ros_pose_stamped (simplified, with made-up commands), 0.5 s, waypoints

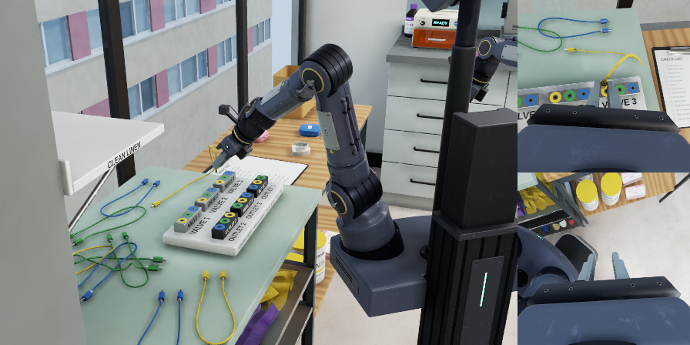R 331 -238 212, 26 26 -93, 71 -71 0, 30. L 371 482 122, 45 46 -76, 70 -71 -1, 12. Base. Camera -1197 779 788, 89 -23 -40, -26 -97 -1
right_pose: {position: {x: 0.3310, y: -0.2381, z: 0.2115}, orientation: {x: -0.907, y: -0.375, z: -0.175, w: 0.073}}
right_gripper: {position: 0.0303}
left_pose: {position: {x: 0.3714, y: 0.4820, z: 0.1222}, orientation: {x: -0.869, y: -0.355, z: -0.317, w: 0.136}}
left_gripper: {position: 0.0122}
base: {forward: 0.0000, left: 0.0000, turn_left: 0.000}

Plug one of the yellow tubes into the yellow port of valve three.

right_pose: {position: {x: 0.3318, y: -0.2376, z: 0.2114}, orientation: {x: -0.907, y: -0.375, z: -0.175, w: 0.073}}
left_pose: {position: {x: 0.3740, y: 0.4700, z: 0.1044}, orientation: {x: -0.868, y: -0.356, z: -0.318, w: 0.134}}
left_gripper: {position: 0.0000}
base: {forward: 0.0000, left: 0.0001, turn_left: -0.001}
